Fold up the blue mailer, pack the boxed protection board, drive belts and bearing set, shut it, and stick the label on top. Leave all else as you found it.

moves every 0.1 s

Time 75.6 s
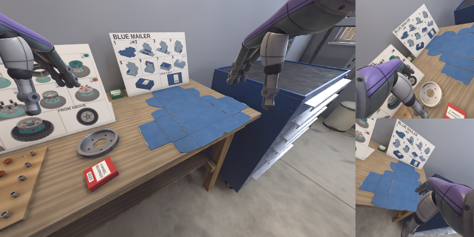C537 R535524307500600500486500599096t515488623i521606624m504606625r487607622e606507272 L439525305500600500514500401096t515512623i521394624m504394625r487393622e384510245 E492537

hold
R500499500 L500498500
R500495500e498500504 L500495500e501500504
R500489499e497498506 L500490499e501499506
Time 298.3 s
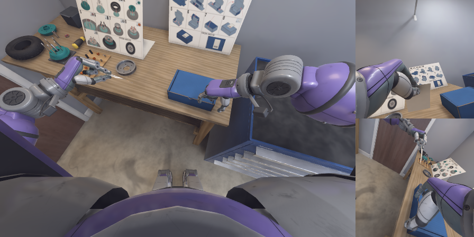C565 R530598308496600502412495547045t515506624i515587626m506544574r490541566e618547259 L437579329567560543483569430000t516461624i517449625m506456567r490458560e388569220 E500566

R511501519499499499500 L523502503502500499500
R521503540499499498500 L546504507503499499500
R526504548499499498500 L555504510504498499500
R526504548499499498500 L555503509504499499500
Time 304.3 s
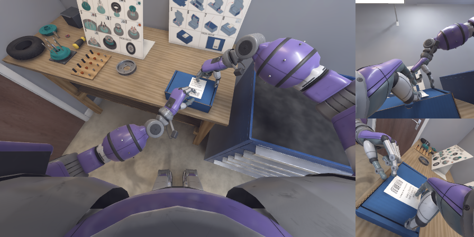C565 R535613348505600498409505542047t515506624i515592625m506544574r490541566e599557283 L516609327571547552488581443011t515471624i515435625m507456574r490460566e418594250 E500566

Ri496498500 L500501504
R506519501496502493500i496497501 L500501506
hold
Ri496496501
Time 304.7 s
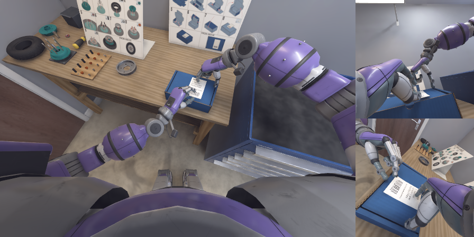C565 R535613348505600498409505542047t515506624i515591626m506544574r490541566e599557284 L516609327571547552488581443010t515471624i515435625m507456574r490460566e418594250 E500566

Ri496496500
Ri496495500
R507518501 L499501503t500503500i500498500
R505510502i496495500 L485495503497504504500i500497500
R502499502497504493500i497494500 L466486502495510508500e460476502
R498493495i497493500 L456481500494513509500t500503500i500496500e448464507
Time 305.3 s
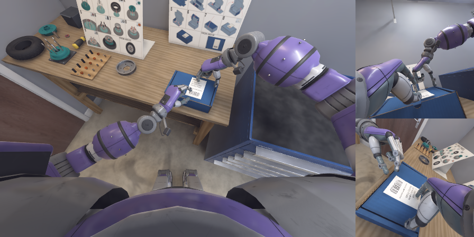C565 R535612348507600496410508544046t515506624i512589625m506544574r490541566e599556283 L509606327571553546479578441014t515474624i515433625m507456574r490460566e409589249 E500566

R493491485i500495500 L455479498493513509500i500498500e450456510
R493495480i502501500 L462482496494512509500t500505500i500495500e454446520
R494501483i502503500 L469485498496510508500e461438529
R495508485i502503500 L471488500495509507500t500501500i499499500e469436529
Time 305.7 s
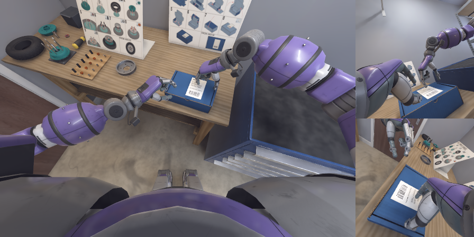C565 R532610341510599495411511545044t515506624i514586625m506544574r490541566e601555282 L492599325570566529459569441021t515478624i515428625m507456574r490460566e389566257 E500566

R496510490 L472489500495508506500t500504500i499497500e477439523
R498512495 L472489499495508506500i500497500e483443517
R499513499 L473489498495509506500e488449512
R501515499 L478492498496507505500e493462507
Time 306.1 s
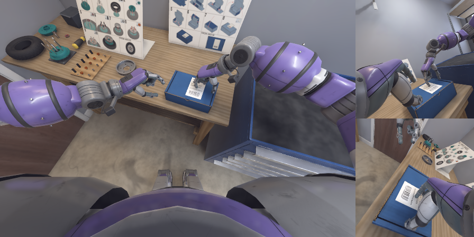C565 R531612339509599496411510545044t515506624i515585625m506544574r490541566e601557281 L479593325566573516446561442026t515481624i515425625m507456574r490460566e381542264 E500566

L490499500
R503510498i501505501 L498501501
R503502498 L501501501499501500500
R501496495i501506500
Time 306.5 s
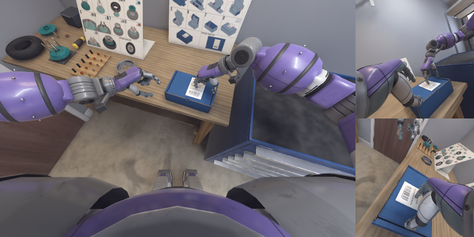C565 R531612339508600496411509545044t515506624i515585625m506544574r490541566e602557280 L476593324565575513443559442026t515482624i515425625m507456574r490460566e380537265 E500566

R496492487i501504500
R493493482i500501500
R492501479i500498500
R494511483
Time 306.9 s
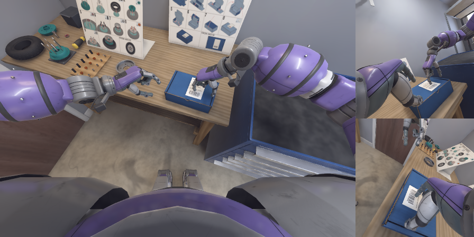C565 R529610331510599495412512545046t515506624i515590626m506544574r490541566e603556278 L476593324565575512443559443026t515482624i515425625m507456574r490460566e380537265 E500566

R497517492
R499517498
Ri500501500
hold
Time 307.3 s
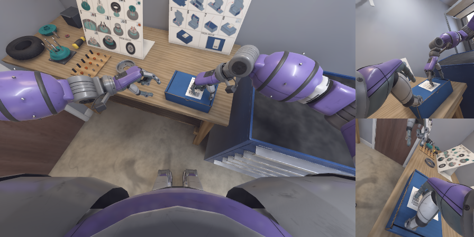C565 R527613330508600497411509545044t515506624i515585625m506544574r490541566e603558277 L476593324565575512443559443026t515482624i515425625m507456574r490460566e380537265 E500566

Ri500504501
Ri501505501
R503513498
Ri501506500
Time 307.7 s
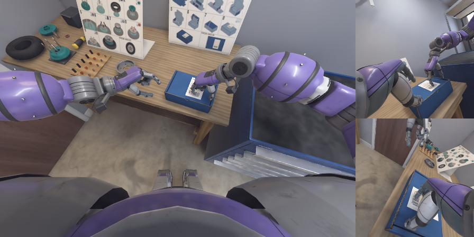C565 R527613330507600497411508545043t515506624i515584625m506544574r490541566e604558277 L476593324565575512443559443026t515482624i515425625m507456574r490460566e380537265 E500566

Ri501507500
Ri501508500
L499500500
Ri501508501
Ri501509501
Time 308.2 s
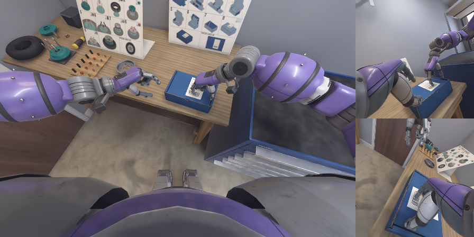C565 R527613330507600497411508545044t515506624i515585625m506544574r490541566e604558277 L476593324565575512443559443026t515482624i515425625m507456574r490460566e380537265 E500566

hold
Ri501510500
R502512498i501511499
R502498498
R505482499i501511499
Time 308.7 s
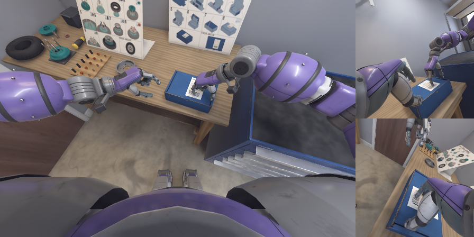C565 R528612329508600495411510545047t515506624i515591626m506544574r490541566e604557276 L476593323565575512443559442026t515482624i515425625m507456574r490460566e380537265 E500566

R516471503500501499500i500502500
R532472503502502503500i499494500
R541480502502502505500i499493500e526476474
R546484503503503506500i500495500
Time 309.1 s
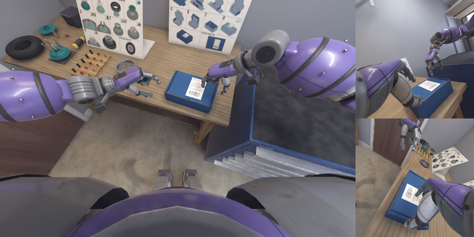C565 R540601330505600498412506547046t515506624i515590625m506544574r490541566e612549270 L476593324565575512443559443026t515482624i515425625m507456574r490460566e380537265 E500566

R546485505503503506500
R544486504503503506500i500499500
R528492502
R511498501500501501500
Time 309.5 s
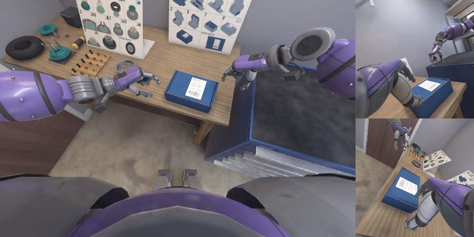C565 R556595332497600502414497551045t515506624i515588625m506544574r490541566e620541259 L476593324565575512443559443026t515482624i515425625m507456574r490460566e380537265 E500566

L500501500
hold
hold
hold
hold
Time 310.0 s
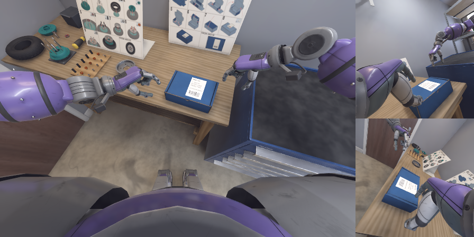C565 R557595332497600502414496551045t515506624i515588625m506544574r490541566e620541259 L476593324565575512443559443026t515482624i515425625m507456574r490460566e380537265 E500566

R499502500
hold
hold
hold
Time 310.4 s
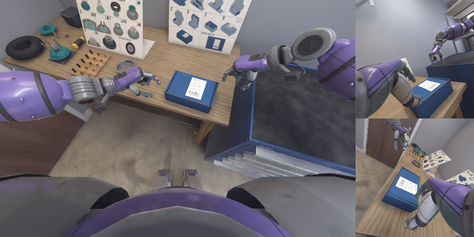C565 R557595332497600502414496551045t515506624i515588625m506544574r490541566e620542259 L476593324565575512443559443026t515482624i515425625m507456574r490460566e380537265 E500566

hold
hold
hold
hold
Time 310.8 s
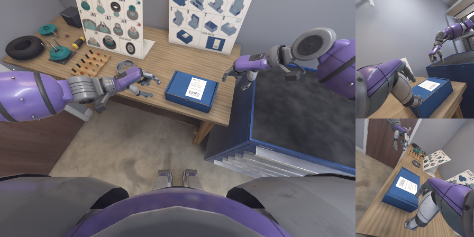C565 R557595332497600502414496551045t515506624i515588625m506544574r490541566e620542259 L476593324565575512443559443026t515482624i515425625m507456574r490460566e380537265 E500566

hold
hold
hold
hold
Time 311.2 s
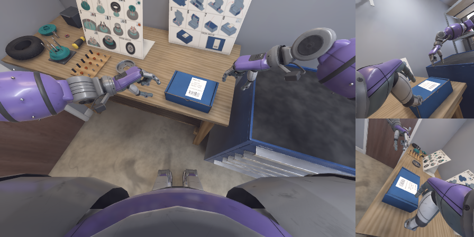C565 R557595332497600502414496551045t515506624i515588625m506544574r490541566e620542259 L476593324565575512443559443026t515482624i515425625m507456574r490460566e380537265 E500566

done
